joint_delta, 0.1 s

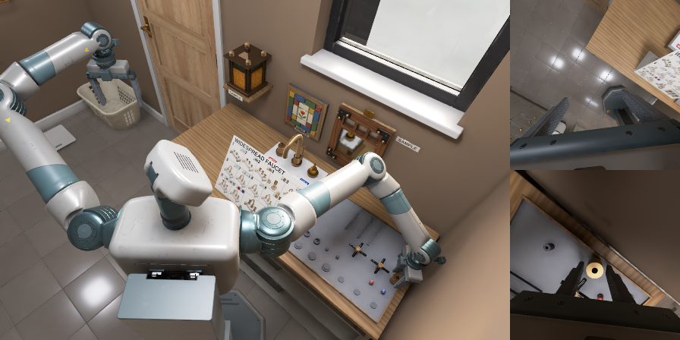R joints 83 47 124 93 97 62 139, 128 -776 45, 0 0 -100, -98 19 1, 53. L joints 129 44 -112 89 -63 98 -139, 605 320 515, 0 0 -100, 0 -100 0, 128. Torso joints 823. Base. Camera -328 -185 1279, 63 -1 -78, 2 -100 2

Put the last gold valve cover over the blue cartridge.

R499501504501507496495500 B500500500
